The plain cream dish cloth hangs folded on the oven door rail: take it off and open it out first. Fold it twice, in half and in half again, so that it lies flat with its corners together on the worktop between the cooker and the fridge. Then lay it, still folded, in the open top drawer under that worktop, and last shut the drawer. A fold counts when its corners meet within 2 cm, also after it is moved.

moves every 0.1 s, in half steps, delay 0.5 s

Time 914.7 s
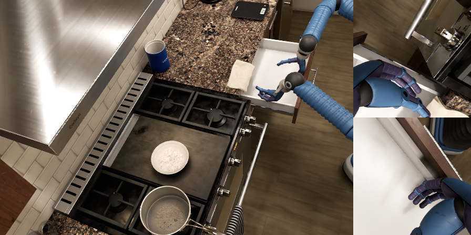C552 R600860583427565521560575473093t515487641i523595642m506595643r489596637e688820675 L556837532426531559471405513031t515481644i523436642m506436642r489435637e667808413

R432476497505494520500t500497501i500499500m500499500r500499500 L487510531496490500500t500502500i500498500m500498500r500498500
R430474491505494522500t500496499i500499500m500497500r500498500e467528477 L483510533496490500500t500505499i500496500m500496500r500496500
R429472487505494524500t500497501i500498500m500499500r500496500 L481512533496490500500t500502500i500498500m500499500r500499500
R429472489507494524500t501510501i500492500m500496500 L482512535496492500500t500505499i500495500m500495500r500496500
R434476493507494522500t500499500i500499500m500498500 L481510533498492500500t500502500i500499500m500499500r500499500
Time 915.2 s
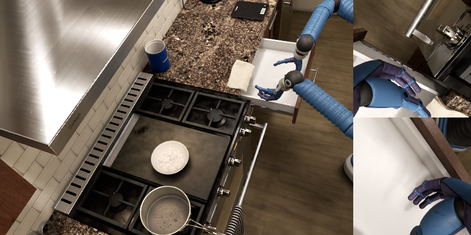C552 R592858584424561521556579475085t515493643i523593642m506594642r489594637e686822674 L555839534424532556470405513035t514483644i523434642m506434642r489433637e666807415

R446480496505496518500t500500497i500501500m500497501r500499500 L483508525498494500500t500504500i500496500m500496500r500496500
R458484502503498512500i500501500r500498500 L485506519t500502500i500499500m500499500r500499500
R466488504502498506500m500498500 L487504515500498502500t500505499i500496500m500496500r500495500
R468490505502500506500 L487504513t501502500i500499500m500498500r500498500
R468490507502500506500t500502500 L487504515500498500500t501504499i500496500m500496500r500496500
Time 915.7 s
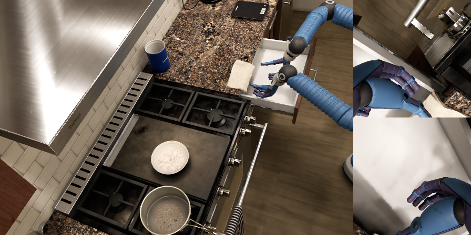C552 R572851582412544519541589482076t515496645i523585642m506589642r489589637e678830668 L549843543419534548469406514046t514489644i523428642m506428642r489428637e664807429

R468492509502500504500t500502501i500497500m500498500 L487502513
R480492505t500499499i500499500m500499500 L494500508t500502500
R496494500500500502500t500501500 L500498500500498502500
Rt500506502i500496500m500498500
Rt500502500i500501500m500501500 L504494498
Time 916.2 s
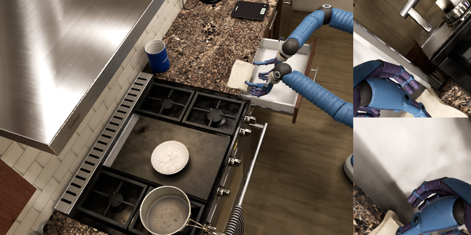C552 R560848583409536519534593485077t515494642i523587642m506587642r489587637e673834664 L544846548418534546469406514054t515493644i523425642m506424642r489423637e663808439

R500496498
R492498500502506500500
R486498503506512498500
R482498503506514498500
R480496503504512498500
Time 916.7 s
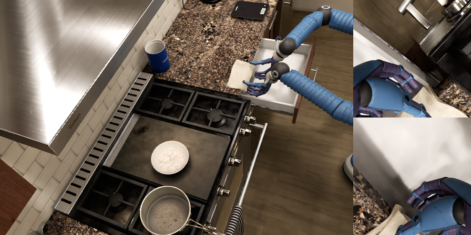C552 R557848584408535519532594485070t515499643i523583642m506585642r489587637e672835663 L542846550417534545469406513059t515496644i523422642m506422642r489421637e663808443

R482494507504510500500
R482492507t500501500i500499500m500499500r500499500
R490488504502504502500t500503501r500497500
R500484500t500508502i500495500m500497500r500495500
R508482496502500504500t500502500i500498500r500498500
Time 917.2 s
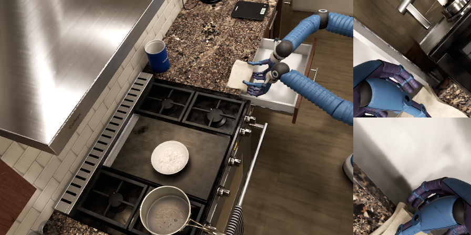C552 R553848585410535527533593486073t515498642i523586642m506586642r489587637e668838659 L542847550417534545469406513059t515496644i523422642m506422642r489421637e663808443

R512480493502500506500t500502500i500495500m500495500r500496500
R514480493502500506500t500501500i500496500m500495500r500496500
R514480493502500506500t500506501m500499499r500494500
R514480495502500508500t500501500i500499500m500499500r500499500
R512482495502500508500t500502500i500497500m500496500r500497500
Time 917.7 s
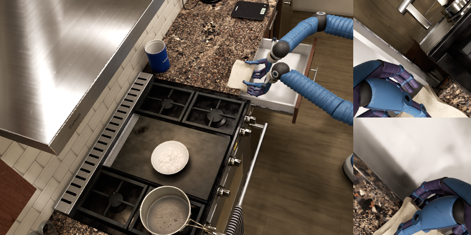C552 R550846587411534531531594486066t515503644i523583642m506584642r489583637e664840656 L542847550417534545469406513059t515496644i523422642m506422642r489421637e663808443

R508484496504500506500t500503500i500495500r500496500
R504488498502500506500m500495500
Rt500505501i500497499m500499500r500495500
Rt499500500i500499500r500499500
R504496498m500499500
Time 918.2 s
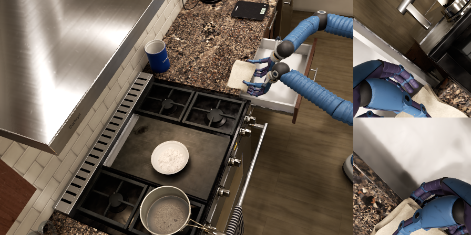C552 R553842585410528532526596488059t515505644i523579642m506580642r489579637e665838657 L542847550417534545469406513059t515496644i523422642m506422642r489421637e663808443

hold
Rr500501500
hold
hold
R502496500t500501500i500499500m500499500r500499500 L494496502t500501500i500499500r500499500
R500496500t501504501i500497500r500496500 L486496507500498502500m500499500
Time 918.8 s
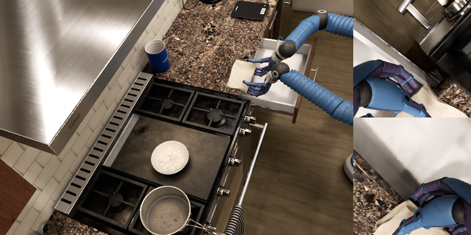C552 R553841585409525532523597489050t514509644i523574642m506574642r489574638e666838657 L542847550417534545469406513059t515496644i523422642m506422642r489421637e663808443

R500498500t500501500i500498500r500499500 L484496509498496502500
R500498500t500504500i500498499m500499500r500497500 L488496509
Rt500510501i500495499m500497500r500495500 L490496504500498502500
R502496498t500501500i500499500r500499500 L490496504
R502498498t500503500i500498500r500498500 L492494504500498502500
R500498500t500496499i500502500r500502500 L494494504500496502500
Ri500501500 L498496502500498502500
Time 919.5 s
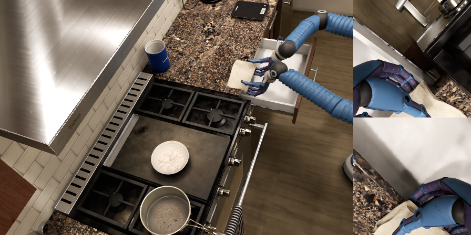C552 R553841585409525532523597489046t515511644i523572642m506573642r489572638e666838657 L540847551417533544469406513060t515496644i523421642m506421642r489420637e663809448

Rt500497500 L500496500
hold
hold
L508488498500500502500m500501500r500501500
L512484495502500504500t500497500i500504500m500504500r500504500
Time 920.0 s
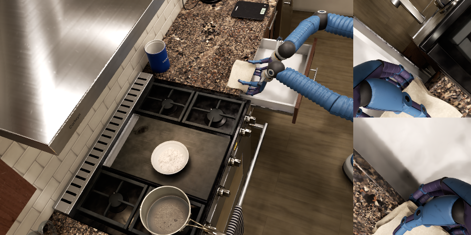C552 R552841585409525532523597489039t515516644i523569642m506570642r489569638e666838657 L536847553415533542470406513061t515497644i523421642m506421642r489420637e664809453

L514482493502500504500t500496500i500505500m500505500r500505500
Rt500501500i500499500m500499500r500498500 L514482493502500506500t500496500i500505500m500501500r500505500
R504498498t500502500m501500500r500496500 L512482493504500508500t500495500i500505500r500505500
R504500498t500509501i500496500m500498500r500495500 L510486496504500508500t500495500i500505500m500497500r500505500
R502500500t500502500i500498500m500498500r500498500 L504490498502500506500t500495500i500505500r500505500
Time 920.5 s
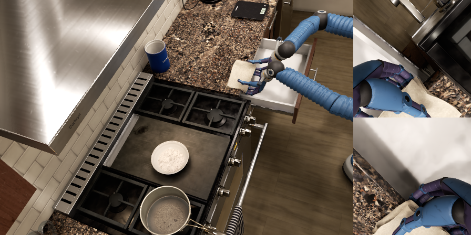C552 R552842585409525532523597489042t515513644i523570642m506570642r489571638e666838657 L536847553415532542470405513061t515497644i523421642m506421642r489420637e664809453

R502500500t500502500m500499500r500498500 L498496502t500499500i500501500m500501500r500502500
Rt501510500i500495499m500497499r500497500 Lt500493501i500503500m500505500r500502500
Rt500500499i500499500m500498500r500501500 Lt499499500i500501500m500501500
Rt500505500i500497500m500498500r500498500 Lt499499500i500502500m500503500
Rt500494500i500501501m500500501r500502500 Lm500505500
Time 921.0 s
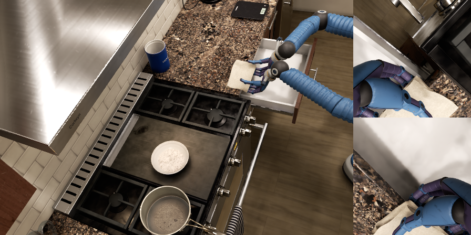C552 R552842585409525532523597489038t515516645i523568642m506569642r489567638e666838657 L538842552413526542476403510048t515488644i523429642m506422642r489429637e663807446

Rt500496500 Lt500502500i500499500m500505500r500498500
L502494500t500499500i500501500m500500499r500499500
Ri500501500 L504492500t500503500i500497500m500501500r500497500
L504490498i500497500m500501500
Ri501502500 L504492498
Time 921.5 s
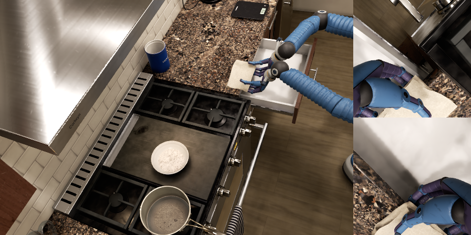C552 R552843585409525532523597489029t515521644i523565642m506566642r489565638e666838657 L538842552413525542477403510041t515484645i523432642m506425642r489432637e663807446

L504494498t500502500
hold
Ri500499500
hold
Rt500501500m500498500r500498500 Li500501500m500501500r500502500
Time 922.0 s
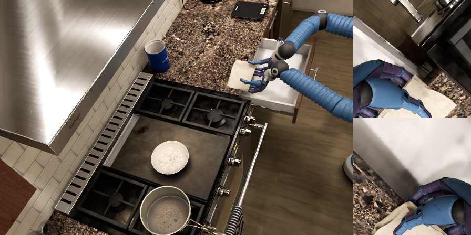C552 R552843585409525532523597489033t515517644i523565642m506566642r489567638e666838657 L538842552413525543477403510042t515486645i523430642m506429642r489429638e663807446

R502496498t500503500i499499500m500499500r500496500 L504498500m501500500r500503500
R504498498t500508501i499496499m500498499r500495500 L504500498t501495501i500503500m500501500r500505500
R504500498502500502500t501516501i499491498m500496499r500495500 L504502498t500500499i500501500r500501500
R504500498t501516500i499491498m500495499 L506500498500500502500t500497499i500504500m500505500r500503500
R504500498t501519498i499490497m500493498r500497500 L506500498t500497499i500505500r500503500
R504498498t499491499i501503502m500500501r500500499 L504500498t500495500m500505500r500505500
R504498498t499495499i501503502m500501501r500499500 L504502498502500500500t500495500i500505500m500504500
R504500498t500499499i501501501m500500501r500498500 L504502498t500494501i500503500m500501500r500505500
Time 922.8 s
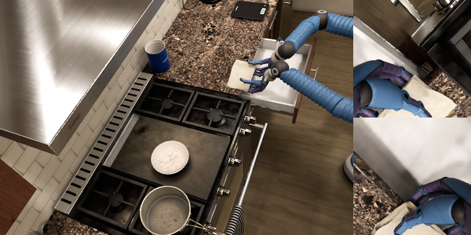C552 R553843585409525532523597489029t515521645i523565642m506565642r489563638e666839658 L538842552413525543477403510042t515487645i523430642m506430642r489432638e663807446

R504500498500500502500t500503500i500498500 L504502498500500502500t500486500i499507498m500503499r500505500
R506498498t500495500i500500501m500499500 L506500498500500502500t500498500i500502500m500502500r500502500
R506498498t500498500i500502501m500501501r500499500 L506500498t500499499i500503500m500504500r500503500
R504498498t500495500i500499500m500498500 L504500498i501502501m500504500
Ri500498500m500497500 L504500500t500499500i500499500m500499500r500503500
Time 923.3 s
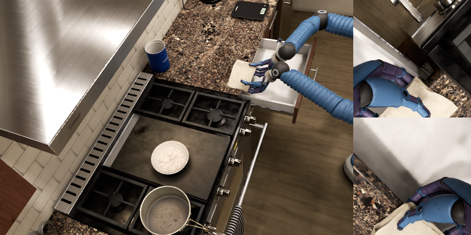C552 R553844585409524533522597490015t515530644i523559642m506560642r489559637e666839658 L538843552413524543478403510029t515480644i523437642m506437642r489437638e663808445

Rt500502500m500499500r500498500 Lt500491500i499503499m500501500r500503500
Rt500505499i500496500m500497500r500495500 Lt500497500i500502501m500502501r500503500
Ri500495500m500495500r500495500 Lt500496499i500503500m500504500r500505500
Rt500505499i500495500r500495500 Lt500497499i500504500m500505500r500505500
Rt500505499i500495500m500495500r500495500 Li500505500m500505500r500506500
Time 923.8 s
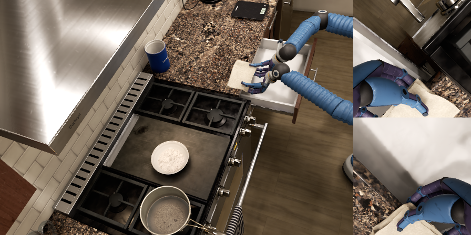C552 R553845585408523533521597490014t515530644i523558642m506559642r489557637e667839658 L539845552413523543479403509017t515474644i523442642m506441642r489443638e663809444

Ri500494500m500495500r500495500 Lt500495499m500505500r500506500
Rt499500500i500493499m500494500r500495500 Lt500495499i500505500m500505500r500506500
Ri499498499m500493499r500494500 Lt500499500i500506500m500506500r500506499
Rm500493499r500495499 L502496498i500502499m500506499
Rt500501500m500492499 Lm500507499
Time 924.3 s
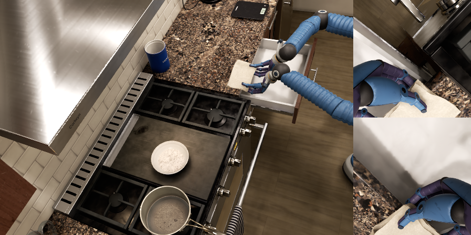C552 R553845585408523533521597490004t515534644i523553643m506553642r489551638e667839658 L539845552413523543479403509007t515467644i523446642m506445642r489449638e663809444

Rt500501500i500497499m500497498 Lt500499500m500507499
Rt501511499i499493497m500496496 Lm500507499
Rt501521498i498488495m499494495r500499500 Lt501490500i498506498m499503498r501500500
Rt502528496i497485493m499491495 Lt501480498i498511496m499505496
Lt502471496i497514494m499507495
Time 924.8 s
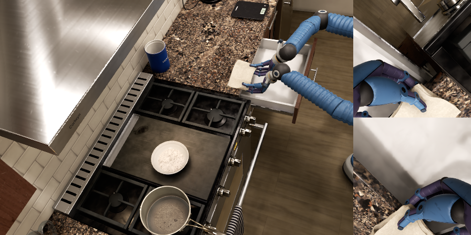C552 R554845585408523533521597490002t515532644i523551643m506548644r489544638e667839658 L539845552413523543479403509003t515468644i524448644m506451643r489456638e663809444

hold
hold
R506482498500500498500 L506482498500500498500
R510468496498500494500 L510468496498500496500
R514460493498500492500 L514460493496500494500
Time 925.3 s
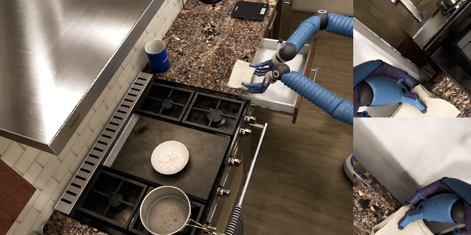C552 R553845585408523533521597490001t515533644i524549642m506548643r489544638e667839658 L539845552413523543479403509003t514468644i523449642m506453643r490457638e663809444

R516460493498500492500 L518458493498500492500
R522456491496500492500 L522456489498500490500
R528454489496500490500 L527454487496500490500
R532456489496500490500 L532456489496500490500
R532458491496500490500 L534460490495500488500
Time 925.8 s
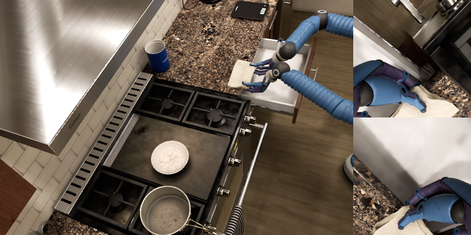C552 R554843585409525533522597490001t515533644i524549642m506549644r489544638e666838658 L539843552413524543478403510002t514467644i523449642m506452643r490456638e663807444

R536464494496502490500 L536466496495500488500
R540472500496502490500 L538472500496500490500
R540482506496500490500 L540480504496500490500
R539488510496500490500 L540486510496500490500
R533496515 L535496514
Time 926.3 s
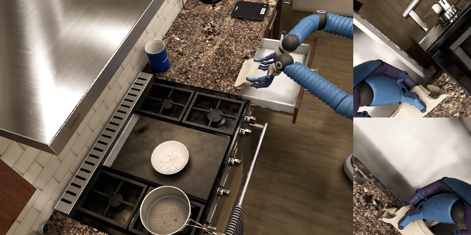C552 R560832582411534531532594486001t515533644i524549642m506549644r489544638e663836655 L545832549415534541469406514002t514467644i523449642m506452643r490456638e664799442

R527502517498500496500 L527504517498500496500
R525506519498500496500 L525508519
R525508521498500496500 L525508521500500496500
R525510521 L523510521500500496500
R521508519500500498500 L521508519
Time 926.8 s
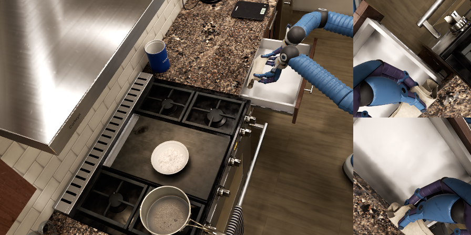C552 R569827583415543530539590483000t515533644i524549642m506549644r489544638e665834657 L554827549419543540461410517002t514467644i523449642m506452643r490456638e665794441

R515504511 L514504509498500498500
hold
L504496498500500500500
hold
hold
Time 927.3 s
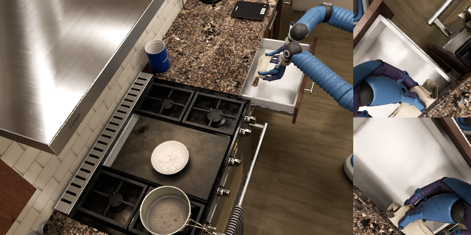C552 R576830588417547529543588481000t515533644i524549642m506549644r489544638e673829664 L562830555421547539457412519002t514467644i523449642m506452643r490456638e665794443

hold
hold
L502496498
R498504500 L498506500
R488522507 L488524505502500502500
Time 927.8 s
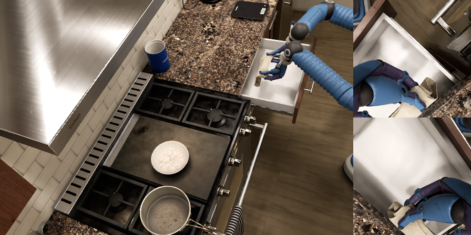C552 R578831590417547529544588481000t515533644i524549642m506549644r489544638e675828666 L563831557421548539456412519002t514467644i523449642m506452643r490456638e665794444

R480538511500500502500 L478540509
R478546509 L476544511500500504500
R480544507500500502500 L482542509
R486542507502500504500 L486542505502500502500
R490542504 L490544502502500502500
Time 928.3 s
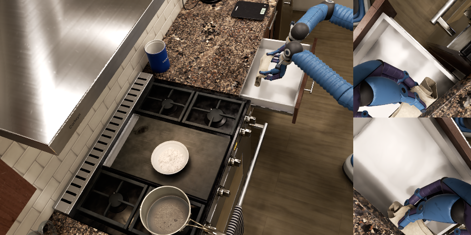C552 R578832590417547529543588481000t515533644i524549642m506549644r489544638e675828666 L563832557421548539456412519002t514467644i523449642m506452643r490456638e665795445

R492544502 L492546502
R494542502 L494542502500500502500
R498536502 L498534502
R504528500 L504528498
R508520496 L510520496500500498500
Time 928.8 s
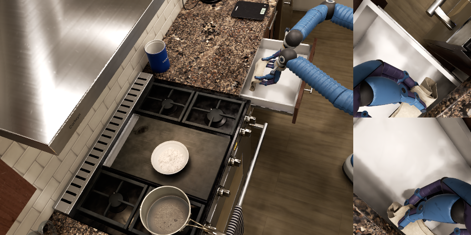C552 R572844593416546530542589481000t515533644i524549642m506549644r489544638e678829668 L557844560420546539458411518002t514467644i523449642m506452643r490456638e664802449

R514512493498500498500 L514514493500500496500
R520510491498500494500 L518508491498500494500
R522506491496500492500 L522506489496500494500
R524506489496500492500 L526504489496500492500
R524504489498500492500 L526504489498500492500
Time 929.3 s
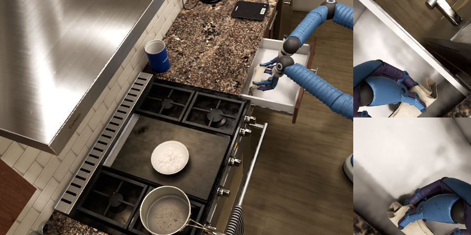C552 R570856594416545530541589482000t515533644i524549642m506549644r489544638e680830669 L555856560420545539459411518002t514467644i523449642m506452643r490456638e663809450

R522506489498498492500 L522506489498500492500
R520506489496500492500 L520508489498500492500
R520508491496500492500 L520508493498500494500
R516504493 L516504493498500494500
R510500498 L510500496
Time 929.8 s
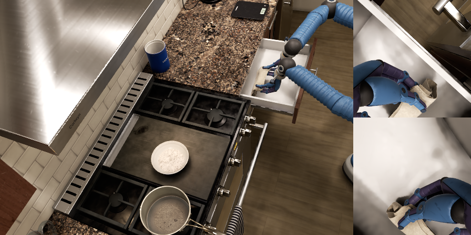C552 R574860592418550529546587479000t515533644i524549642m506549644r489544638e681829670 L560860558423550538454414521002t514467644i523449642m506452643r490456638e663809448

R504496498500500498500
hold
hold
hold
R504496500 L506496498
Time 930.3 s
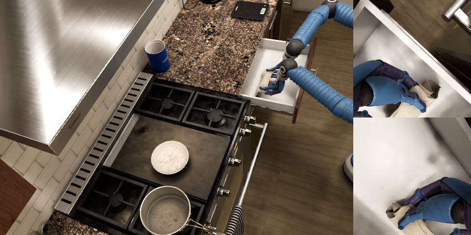C552 R579863589422556527551583477000t515533644i524549642m506549644r489544638e681829670 L565863556426556537449417522002t514467644i523449642m506452643r490456638e663810446

R514498495498500498500 L514498495498500496500
R522500491496500494500 L520500491496500492500
R524502489496500490500 L524502489496500492500
R522504491496500490500 L522504489498500492500
R520506491496500492500 L520506491498500492500
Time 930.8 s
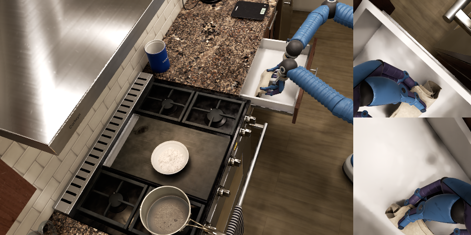C552 R580863589422557527552582477000t515533644i524549642m506549644r489544638e681829670 L565863556426557537448418523002t514467644i523449642m506452643r490456638e663810446

R518504493498500492500 L518506493496500492500
R516504493498500492500 L516506493496500492500
R514504493496500492500 L516504493496500492500
R510502496 L510500494
R506498498 L506498498500500498500
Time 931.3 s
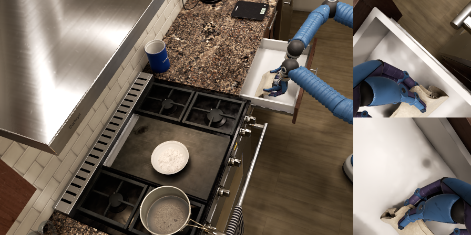C552 R584865587426562525557578475000t515533644i524549642m506549644r489544638e682829670 L569865554430562535444421525002t514467644i523449643m506452644r490456638e663810444

hold
L502496498
hold
hold
R510502496498500494500 L510502496498500496500
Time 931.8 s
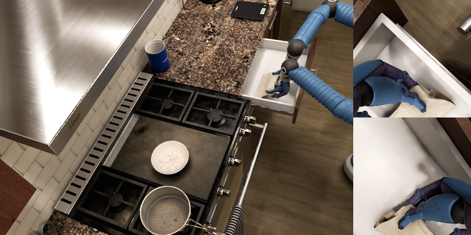C552 R588867586430567523562574472000t515534644i524549642m506549644r489544638e682829671 L573867553434567533439426527002t514467644i523449643m506452644r490456638e663810444

R518508491496500490500 L518508493496500490500
R520510491495500488500 L520512491495500488500
R520510491495500488500 L520510491495500488500
R518510491495500488500 L520510491495500488500
R516508493495500488500 L518508493493500488500
R516506493496500490500 L516506493496500490500
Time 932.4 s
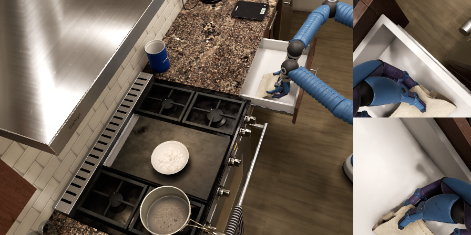C552 R589869585432570522564572472000t515534644i524549642m506549644r489544638e682829671 L574869552436569533437428528002t514467644i523449643m506452644r490456638e663811444

R516506493496500490500 L518506493496500490500r500502499
R516504493496500490500 L516504491496500490500
R514502493496500492500 L514502493496500492500
R510500496 L510500496
hold
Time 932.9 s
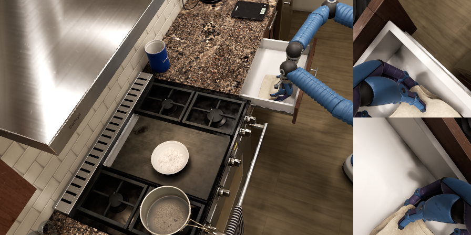C552 R594873583440577519571563469000t515534644i524549642m506549644r489544638e682830670 L579873550444577529429437531002t514467644i523449643m506452644r490456638e663812446

hold
hold
Lt502476497i497513494m499509495r500501499
L502496498500500498500t501486499i498508497m500504497r500497500
L502494498t501500500i500500499m500497498r500491500
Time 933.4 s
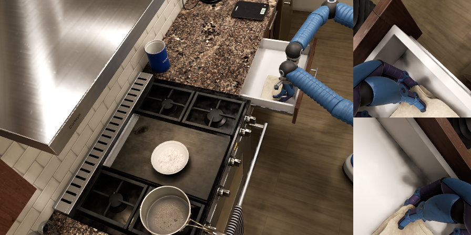C552 R597875582445582517575558467000t515534644i524549642m506549644r489544638e682830670 L582875549449582527425442533002t514467644i523449643m506451644r490456638e663813446

L500494500t501502500r500493500
Lt501506500i500497499m500495499r500492499
L502494500500500498500t500504500i500499500m500498500r500498500
Lt500505500i500496500m500496500r500496500
Lt500502500i500498500m500499500r500499500
L502494498498500498500t500505500i500495500m500496500r500495500
Lt500502500i500499500m500499500r500498500
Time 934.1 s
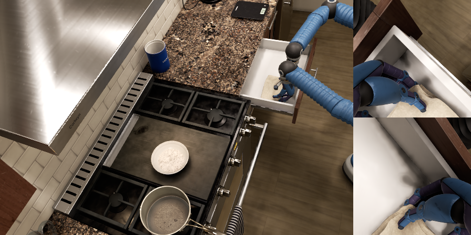C552 R597875582445582517575558467000t515534644i524549642m506549644r489544638e682830670 L582875549450582527425443533004t515467644i523448642m506448642r490449638e663813447

L504494500t500505500i500496500m500496500r500496500
L506494500500500498500t500502500i500499500m500498500r500499500
Lt500505500i500496500m500495500r500496500
L504494498498500498500t500502500i500499500m500499500r500499500
L504494498498500498500t500505500i500496500m500496500r500496500
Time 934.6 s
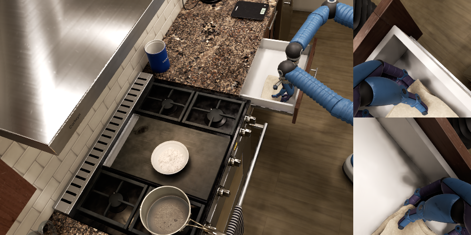C552 R597875582445582517575558467000t515534644i524549642m506549644r489543638e682830670 L582874548451583526424445534014t515473644i523444642m506444642r489443638e663813448

L504492500500500498500t500502500i500498500m500499500r500499500
L504494498500500498500t500505500i500495500m500495500r500495500
L504494498498500498500t500502500i500499500m500499500r500498500
L504494498498500498500t500505500i500496500m500496500r500496500
L504494500500500498500t500502500i500499500m500498500r500499500
